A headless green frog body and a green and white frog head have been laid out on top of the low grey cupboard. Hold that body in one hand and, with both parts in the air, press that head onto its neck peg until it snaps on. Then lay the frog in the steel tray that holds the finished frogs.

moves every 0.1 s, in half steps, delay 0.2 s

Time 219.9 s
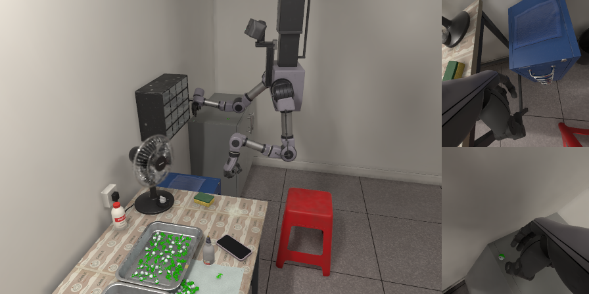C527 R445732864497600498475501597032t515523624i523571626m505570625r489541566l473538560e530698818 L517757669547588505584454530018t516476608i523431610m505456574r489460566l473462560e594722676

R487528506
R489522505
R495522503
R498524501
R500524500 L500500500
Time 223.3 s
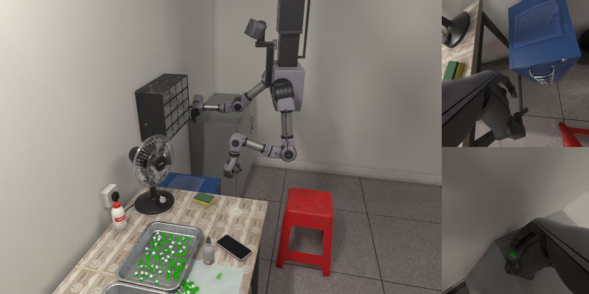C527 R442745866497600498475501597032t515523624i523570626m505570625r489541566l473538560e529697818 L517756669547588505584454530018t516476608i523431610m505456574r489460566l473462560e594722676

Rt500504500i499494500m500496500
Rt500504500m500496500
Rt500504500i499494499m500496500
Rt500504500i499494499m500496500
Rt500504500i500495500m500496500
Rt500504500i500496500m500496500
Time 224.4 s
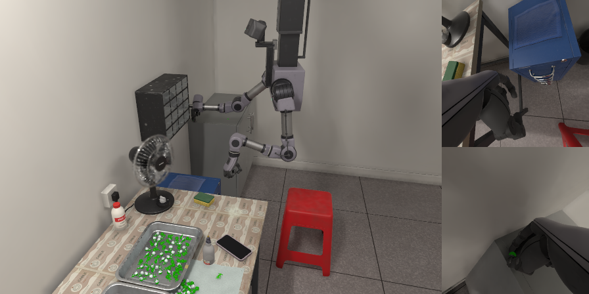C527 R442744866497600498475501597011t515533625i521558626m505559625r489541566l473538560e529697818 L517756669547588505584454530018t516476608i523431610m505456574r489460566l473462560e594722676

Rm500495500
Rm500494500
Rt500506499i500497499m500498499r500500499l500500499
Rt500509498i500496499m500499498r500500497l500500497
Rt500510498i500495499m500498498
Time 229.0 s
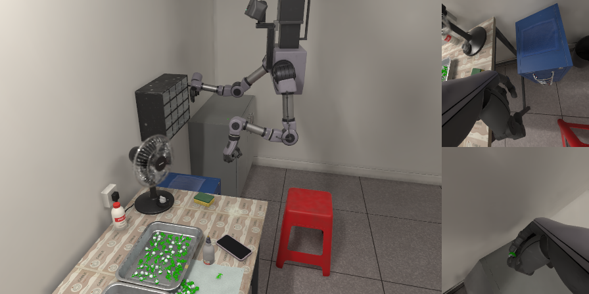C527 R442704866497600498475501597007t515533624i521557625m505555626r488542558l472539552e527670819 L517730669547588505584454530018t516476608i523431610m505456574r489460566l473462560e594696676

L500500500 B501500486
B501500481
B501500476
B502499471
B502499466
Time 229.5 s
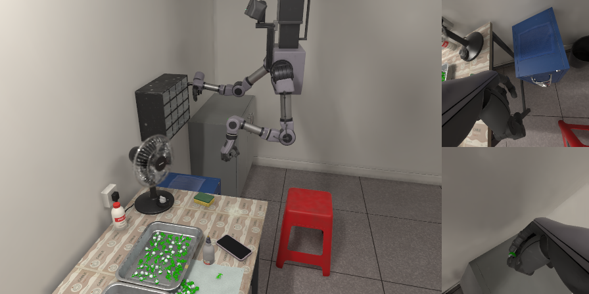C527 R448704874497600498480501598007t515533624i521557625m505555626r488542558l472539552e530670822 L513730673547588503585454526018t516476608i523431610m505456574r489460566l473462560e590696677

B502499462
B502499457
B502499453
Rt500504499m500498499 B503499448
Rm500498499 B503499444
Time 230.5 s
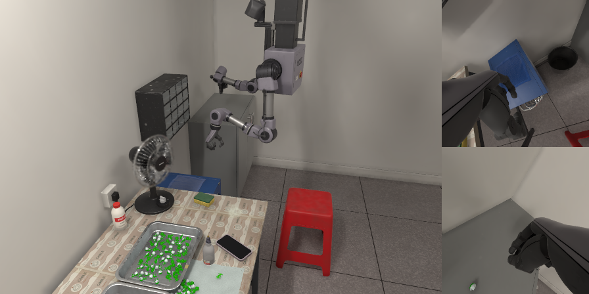C527 R501704920496600499516501599000t515538624i521553625m505551625r489540565l473537559e557670842 L489730710545588485589454493018t516476608i523431610m505456574r489460566l473462560e564696685

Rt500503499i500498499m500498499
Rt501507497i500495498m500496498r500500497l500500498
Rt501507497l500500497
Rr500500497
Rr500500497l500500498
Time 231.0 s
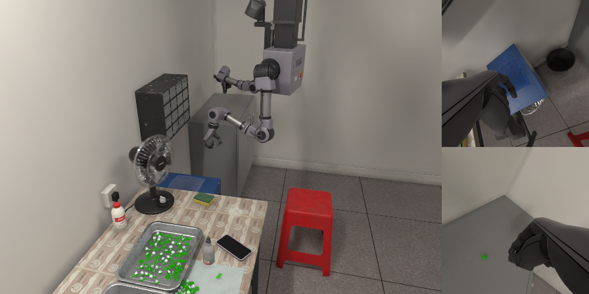C527 R505704922496600499519502598000t515541624i521551625m505549625r489540564l473537558e562670844 L488730711544588484588454491018t516476608i523431610m505456574r489460566l473462560e560696686

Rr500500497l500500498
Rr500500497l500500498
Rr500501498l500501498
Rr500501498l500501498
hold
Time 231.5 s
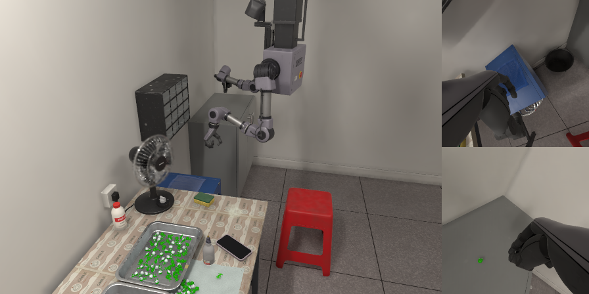C527 R506703923496600500519501598000t515541624i521551625m505549624r489540560l473537555e562670844 L488730713544588484588454491018t516476608i523431610m505456574r489460566l473462560e560696687

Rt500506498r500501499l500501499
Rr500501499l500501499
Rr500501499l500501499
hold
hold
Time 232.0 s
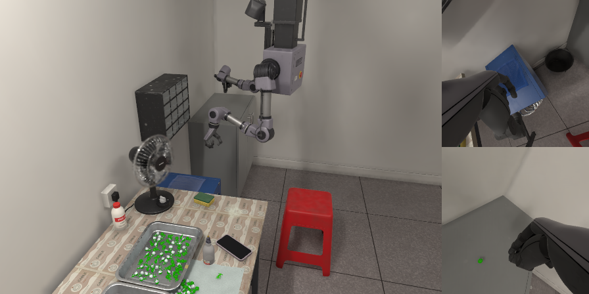C527 R506704923496600500519501598000t515541624i521551625m505549624r488542557l473539552e562670844 L488730713544588484588454491018t516476608i523431610m505456574r489460566l473462560e560696687

Rt501502499i500498499m500499500
Rt501500500i500502501m500499499
Rt499488503i501517504m500493491r500500501
Rt500474504i503531504m500488473r500499503l500500502
Rt497459501i504544499m500493459r500499505l500499504
Rt501465498i503531497m500502462r500499506l501498506
Rt501472495i502521496m500506479r500499506l500499506
Ri501511497
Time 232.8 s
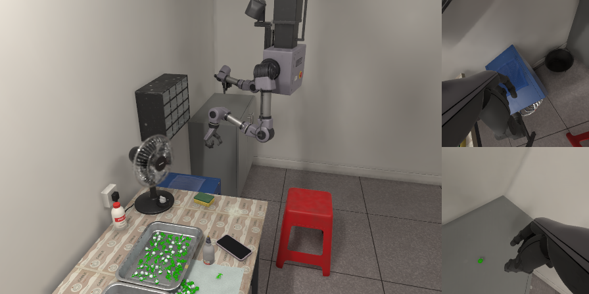C527 R506704923496600500519501598029t514516628i524583629m505537596r488541560l473539554e562670844 L488730713544588484588454491018t516476608i523431610m505456574r489460566l473462560e560696687

Rm500501498
Rm500501499
hold
hold
hold
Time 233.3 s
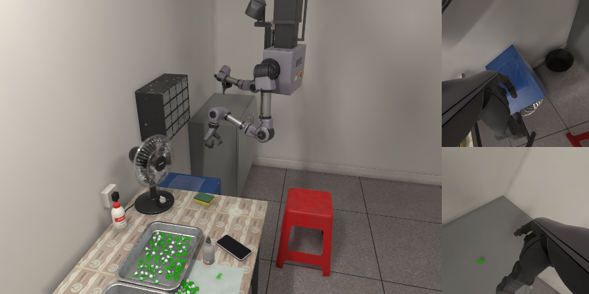C527 R506704923496600500519501598071t515488623i526605625m505544574r489540566l473538560e562670844 L488730713544588484588454491018t516476608i523431610m505456574r489460566l473462560e560696687

B501499501
B505490510
B513478523
B518469533
B519468533
B513478523
hold
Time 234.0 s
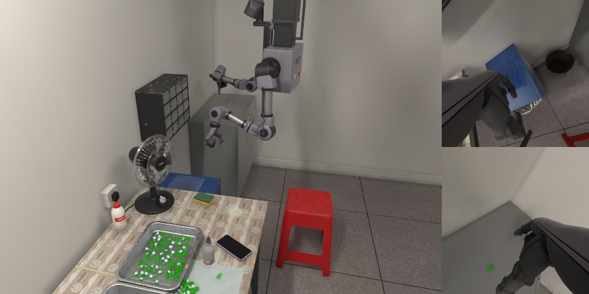C527 R493703928496600500512501599071t515488623i526605625m505544574r489540566l473538560e556670851 L491730717545588488589454497018t516476608i523431610m505456574r489460566l473462560e564696694

hold
hold
hold
hold
hold
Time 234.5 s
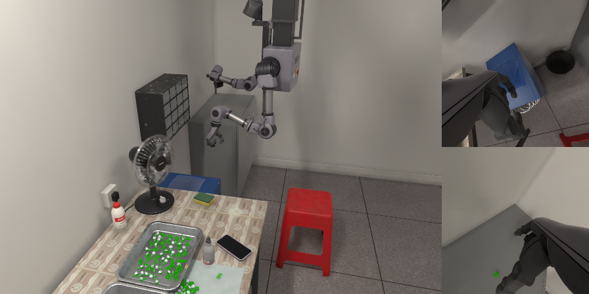C527 R488704929496600499509501600071t515488623i526605625m505544574r489540566l473538560e552670856 L491730718546588489589454500018t516476608i523431610m505456574r489460566l473462560e566696699

hold
hold
hold
hold
R502506499497494499500t500506501i500499500
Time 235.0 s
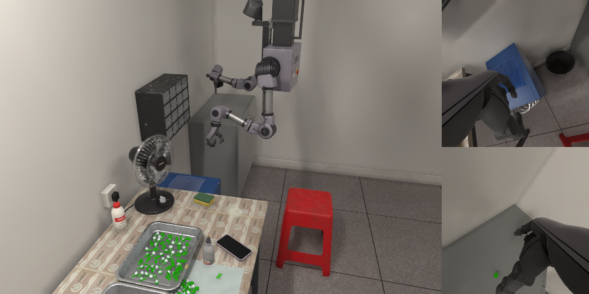C527 R488703929496600499509501600071t515488623i526605625m505544574r489540566l473538560e552670856 L491730718545588489589454500018t516476608i523431610m505456574r489460566l473462560e566696699

R502512499494488496500t500510502i500496501
R504520498493484494500t500512501i499493501
R504524498490478494500t500512501i499491501
R505530497488472493500t500512500i499490500
R505532497488468493500t500511500i499490500
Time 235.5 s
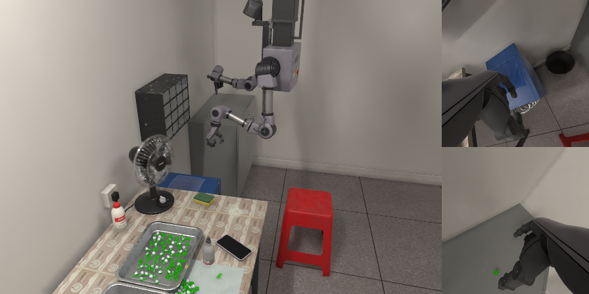C527 R489707929500600495500505600057t515499624i525599626m505544574r489540566l473538560e553670857 L491730718545588489589454500018t516476608i523431610m505456574r489460566l473462560e566696699

R507532497486468493500t500511500i499490500
R507532497487468495500t500511500i499490500
R507530497489466496500t500511500i499489500
R507528497489466496500t500509500i499489500
R507526497490466498500t500507500i499489500
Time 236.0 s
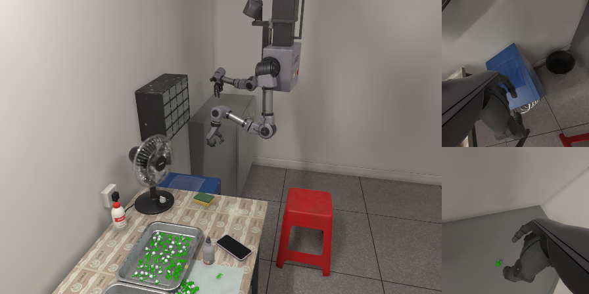C527 R491715927509598484471518594031t515517625i524582626m505544574r489540566l473538560e556670860 L491730718545588489589454500018t516476608i523431610m505456574r489460566l473462560e566696699

R508524498491466500500t500497500i500498500
R508524498491466500500t500503499i499493499m500500498r500500499l500500498
R507524497492466502500t499500500i500497500m500499500r500500501l500499500
R507524497493466503500t500501500i500497500m500499500r500500501
R510524498495466504500t500505499i499495499m500500499r500500499l500500499
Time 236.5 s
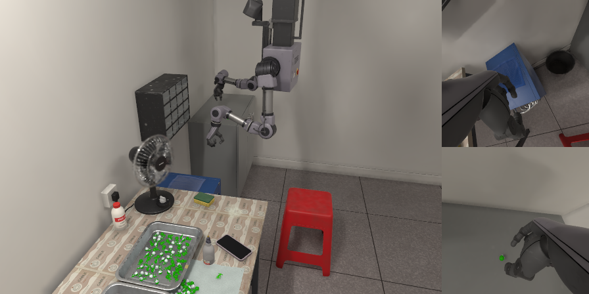C527 R493722926517596480443527578019t515523624i523570626m505544573r489540566l473538559e559671863 L491730718546588489589454500018t516476608i523431610m505456574r489460566l473462560e566696699

R508522498495466504500t500502500i500499500m500501500r500500499l500501500
R506520499496464506500t500504499i499496499
R507516501497466508500t500499500i500502500m500500501r500500501l500500501
R507516501498466510500
R507516501501466511500
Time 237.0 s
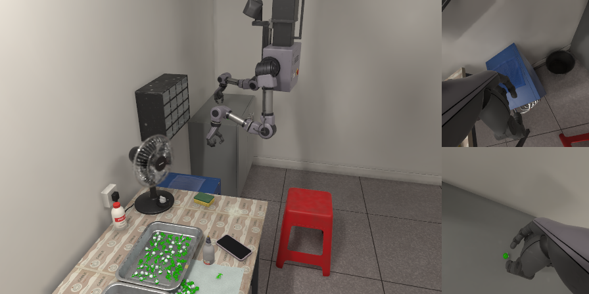C527 R495728926519596482420526553013t515527624i522565625m505544574r489540565l473538559e563672866 L491730718545588489589454500018t516476608i523431610m505456574r489460566l473462560e566696699

R505516502501468511500
R505514502502468513500
R506512504502468514500
R506512504505468515500
R504510505505470515500
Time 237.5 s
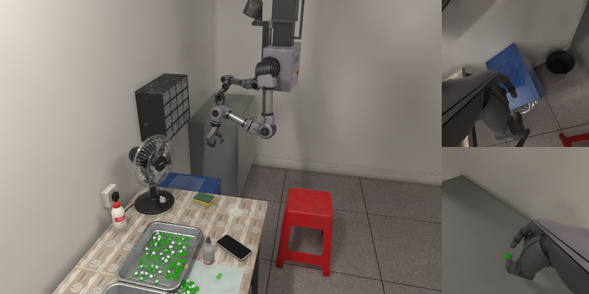C527 R496732927514598488405516525015t515525624i522568625m505544574r489540566l473538560e568672870 L491730718545588489589454500018t516476608i523431610m505456574r489460566l473462560e566696699

R503506505505474515500
R501504506506480513500
R503502505504486509500
R501502502503490507500
R501502502502494504500
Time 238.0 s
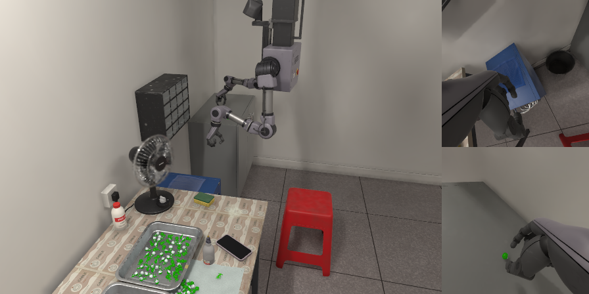C527 R497735928503600495400503502015t515525624i522568625m505544574r489540566l473538560e572671873 L491730718546588489589454500018t516476608i523431610m505456574r489460566l473462560e566696699

hold
hold
hold
hold
R492518497
R487536495
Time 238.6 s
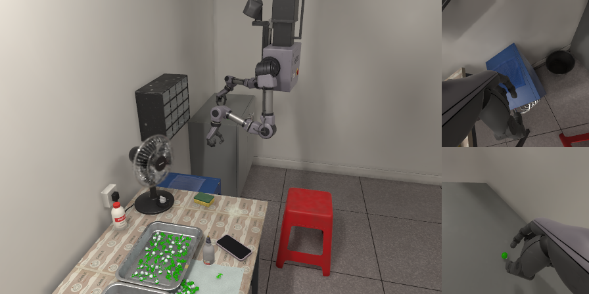C527 R497735929501600497400501498015t515525624i522568625m505544574r489540566l473538560e573671873 L491730718545588489589454500018t516476608i523431610m505456574r489460566l473462560e566696699

R488538494
R496530497
R500522500
R500516500
R500510500
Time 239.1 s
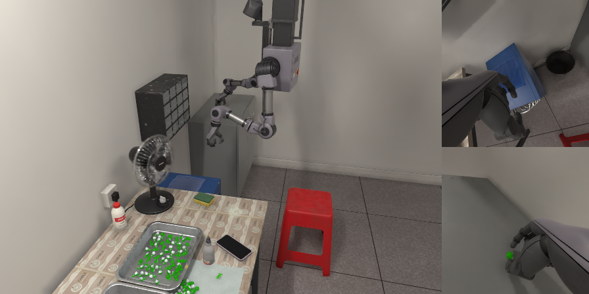C527 R495743928501600496400501499015t515525624i522568625m505544574r489540566l473538560e567668873 L491730718545588489589454500018t516476608i523431610m505456574r489460566l473462560e566696699

R500506500
hold
hold
hold
Ri500500501
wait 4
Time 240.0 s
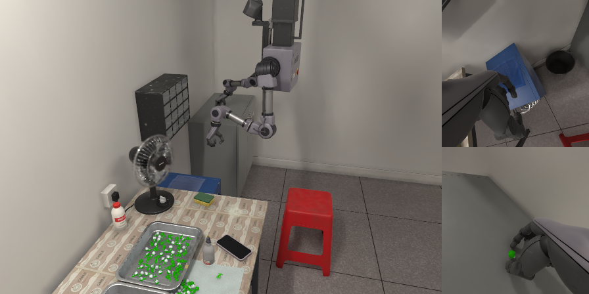C527 R495744928501600497400501499015t515525624i522567626m505544574r489540566l473538560e565666873 L491730718545588489589454500018t516476608i523431610m505456574r489460566l473462560e566696699

Rt500502501i500496500
Rt500503501i499494500
Rt500504500i499493499
Rt500506500i499493500
Rt500505500i499494500
Rt500504500i500494500
Rt500501500
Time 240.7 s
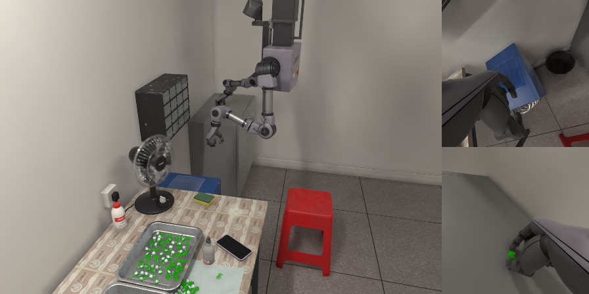C527 R495744928501600497400501499006t515530625i522560626m505544574r489540566l473538560e565666873 L491730718545588489589454500018t516476608i523431610m505456574r489460566l473462560e566696699

Rt500505498i499493497m500500499r500500499l500500499
Rt501508497i499491496m500500497r500500497l500500497
hold
Rt502509498m500500497r500500497l500500498
Ri499492498m500500497r500500497l500500498
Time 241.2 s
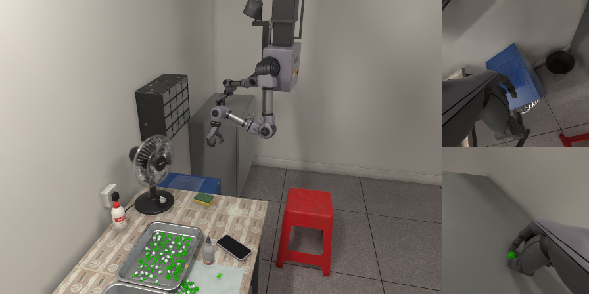C527 R495745928501600497400501499004t514532624i521557626m505544572r489540564l473538558e565666873 L491730718545588489589454500018t516476608i523431610m505456574r489460566l473462560e566696699

Rm500500497l500500498
Rm500500497r500500497l500500498
hold
Rm500500497r500501498l500501498
R500500500
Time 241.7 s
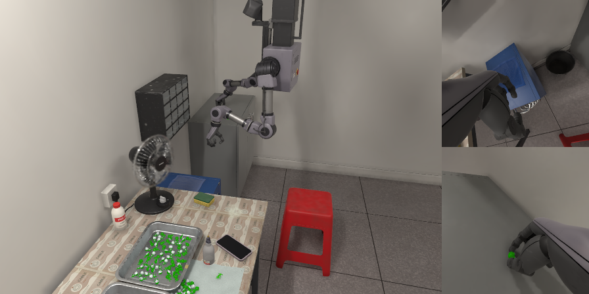C527 R495744928501600497400501499003t514532624i521557626m505544568r489540560l473538555e565666873 L491730718545588489589454500018t516476608i523431610m505456574r489460566l473462560e566696699

R500498500503500501500
R502498499508500503500m500501499r500501498l500501499
R501496497513500505500
R500496496518500505500t502506499i499493498r500501500
R500496496523500507500t502505499i499494498m500500501r500500502l500500501
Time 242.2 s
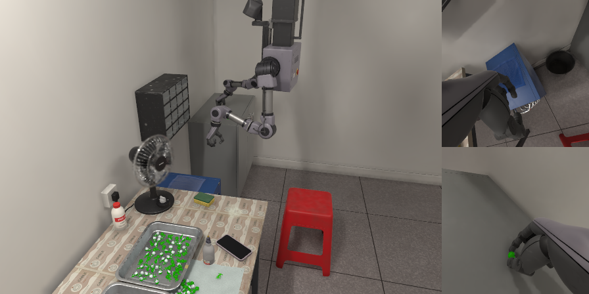C527 R495744928500600501400500499004t514532624i521557626m505544565r488542558l472539553e567669872 L491730718545588489589454500018t516476608i523431610m505456574r489460566l473462560e566696699

R502498495527500510500m500499502l500499502
R504500494528500509500m500499503r500499502
R502500495528500509500
R499500494528500509500
R500502496528500509500t502507498
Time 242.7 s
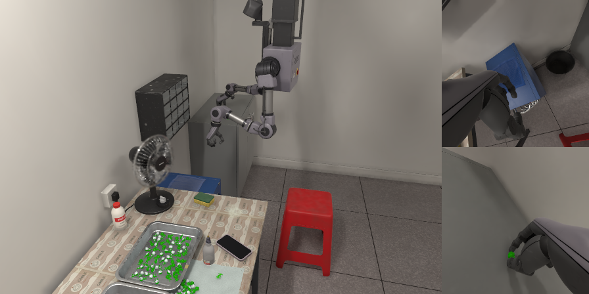C527 R496743927493597523400494498004t515532625i521557626m505544567r488541560l473539554e579681865 L491730718546588489589454500018t516476608i523431610m505456574r489460566l473462560e566696699

R502502495528500509500i499493497
R502502495528500509500m500500499
R502504495528500509500t502507498i499492497r500500499l500500499
R502506495528500509500t502508498m500501498
R501504497526500508500r500501498l500501499
